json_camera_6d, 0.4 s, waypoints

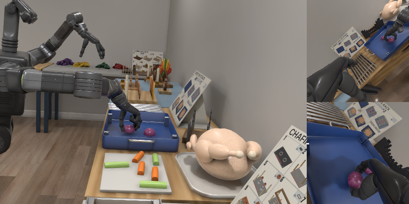R -116 123 1555, -8 97 21, 82 -6 57, 49, tips 15 15 124, 24 79 126, 6 79 125, -10 43 56, -22 42 51. L -344 -256 1829, -8 97 21, -99 -10 7, 96, tips 15 12 123, 21 -106 124, 4 -106 125, -13 -107 122, -28 -104 102. Base. Camera 1349, 8 -97 -21
{"right": {"position": [-0.116, 0.123, 1.555], "rotation": [-0.564, -0.219, 0.797, 0.822, -0.056, 0.566], "gripper": 0.049, "thumb": [0.015, 0.015, 0.124], "index": [0.024, 0.079, 0.126], "middle": [0.006, 0.079, 0.125], "ring": [-0.010, 0.043, 0.056], "little": [-0.022, 0.042, 0.051]}, "left": {"position": [-0.344, -0.256, 1.829], "rotation": [-0.088, 0.204, -0.975, -0.993, -0.095, 0.070], "gripper": 0.096, "thumb": [0.015, 0.012, 0.123], "index": [0.021, -0.106, 0.124], "middle": [0.004, -0.106, 0.125], "ring": [-0.013, -0.107, 0.122], "little": [-0.028, -0.104, 0.102]}, "base": [0.000, 0.000, 0.000]}

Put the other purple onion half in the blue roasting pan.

{"right": {"position": [-0.117, 0.133, 1.556], "rotation": [-0.563, -0.219, 0.797, 0.822, -0.056, 0.566], "gripper": 0.034, "thumb": [0.015, 0.019, 0.124], "index": [0.024, 0.077, 0.126], "middle": [0.006, 0.077, 0.125], "ring": [-0.010, 0.043, 0.056], "little": [-0.022, 0.042, 0.051]}, "left": {"position": [-0.345, -0.256, 1.829], "rotation": [-0.087, 0.206, -0.975, -0.993, -0.096, 0.068], "gripper": 0.096, "thumb": [0.015, 0.012, 0.123], "index": [0.021, -0.106, 0.124], "middle": [0.004, -0.106, 0.125], "ring": [-0.013, -0.107, 0.122], "little": [-0.028, -0.104, 0.102]}, "base": [0.000, 0.000, 0.000]}
